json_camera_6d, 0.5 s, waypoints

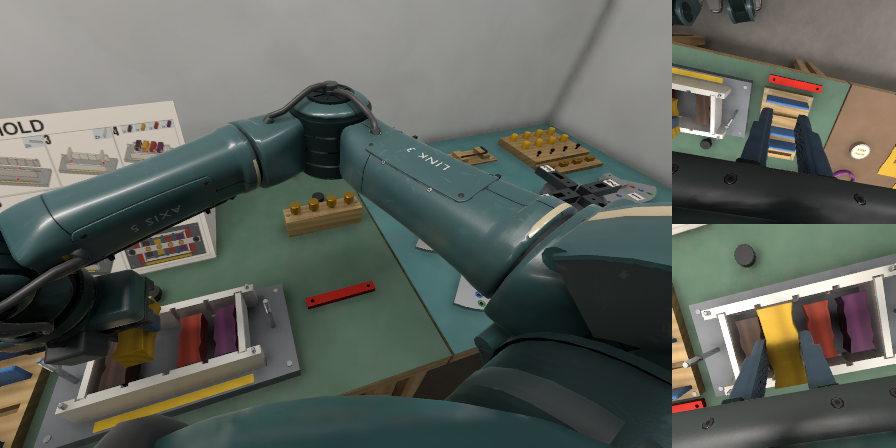R -254 130 367, -8 47 88, 96 -21 20, 32. L -420 158 157, 0 72 70, -96 20 -21, 24. Base. Camera 466, 0 -72 -69
{"right": {"position": [-0.254, 0.130, 0.367], "rotation": [-0.279, -0.856, 0.435, 0.957, -0.208, 0.204], "gripper": 0.032}, "left": {"position": [-0.420, 0.158, 0.157], "rotation": [0.287, 0.668, -0.687, -0.958, 0.198, -0.208], "gripper": 0.024}, "base": [0.000, 0.000, 0.000]}

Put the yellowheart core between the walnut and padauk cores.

{"right": {"position": [-0.254, 0.138, 0.372], "rotation": [-0.279, -0.855, 0.436, 0.956, -0.206, 0.207], "gripper": 0.000}, "left": {"position": [-0.420, 0.158, 0.158], "rotation": [0.292, 0.659, -0.693, -0.956, 0.202, -0.211], "gripper": 0.024}, "base": [0.000, 0.000, 0.000]}
